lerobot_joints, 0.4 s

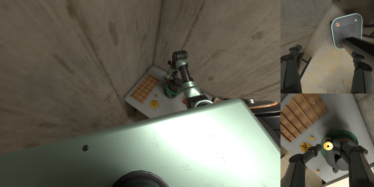R joints 18 19 83 19 -102 80, 508 -363 201, 0 0 -100, 14 -99 0, 28, tips 0 -23 145, 12 22 147, -12 22 147. L joints -58 10 116 6 -58 80, 70 275 53, 0 0 -100, -27 -96 0, 126, tips 0 75 146, 12 -74 147, -12 -74 147. Torso joints 907. Base. Camera 111 -15 867, 42 -10 -90, -23 -97 0
{"right_j1.pos": 18.3, "right_j2.pos": 19.0, "right_j3.pos": 83.5, "right_j4.pos": 18.6, "right_j5.pos": -102.3, "right_j6.pos": 79.7, "right_grip.pos": 23, "right_thumb_x.pos": 0.0, "right_thumb_y.pos": -23.4, "right_thumb_z.pos": 145.1, "right_index_x.pos": 11.5, "right_index_y.pos": 22.1, "right_index_z.pos": 146.5, "right_middle_x.pos": -11.5, "right_middle_y.pos": 22.1, "right_middle_z.pos": 146.7, "left_j1.pos": -57.7, "left_j2.pos": 10.1, "left_j3.pos": 115.5, "left_j4.pos": 6.3, "left_j5.pos": -57.6, "left_j6.pos": 79.6, "left_grip.pos": 100, "left_thumb_x.pos": 0.0, "left_thumb_y.pos": 75.0, "left_thumb_z.pos": 145.5, "left_index_x.pos": 11.5, "left_index_y.pos": -73.6, "left_index_z.pos": 146.7, "left_middle_x.pos": -11.5, "left_middle_y.pos": -73.9, "left_middle_z.pos": 146.8, "t1.pos": 906.5, "forward.pos": 0.0, "left.pos": 0.0, "turn_left.pos": 0.0}

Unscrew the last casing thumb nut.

{"right_j1.pos": 18.5, "right_j2.pos": 19.2, "right_j3.pos": 82.9, "right_j4.pos": 18.9, "right_j5.pos": -101.8, "right_j6.pos": 133.7, "right_grip.pos": 23, "right_thumb_x.pos": 0.0, "right_thumb_y.pos": -23.2, "right_thumb_z.pos": 145.0, "right_index_x.pos": 11.5, "right_index_y.pos": 22.2, "right_index_z.pos": 146.5, "right_middle_x.pos": -11.5, "right_middle_y.pos": 21.9, "right_middle_z.pos": 146.6, "left_j1.pos": -57.7, "left_j2.pos": 10.1, "left_j3.pos": 115.5, "left_j4.pos": 6.3, "left_j5.pos": -57.6, "left_j6.pos": 79.6, "left_grip.pos": 100, "left_thumb_x.pos": 0.0, "left_thumb_y.pos": 75.2, "left_thumb_z.pos": 145.4, "left_index_x.pos": 11.5, "left_index_y.pos": -74.1, "left_index_z.pos": 146.5, "left_middle_x.pos": -11.5, "left_middle_y.pos": -74.0, "left_middle_z.pos": 146.7, "t1.pos": 906.5, "forward.pos": 0.0, "left.pos": 0.0, "turn_left.pos": 0.0}
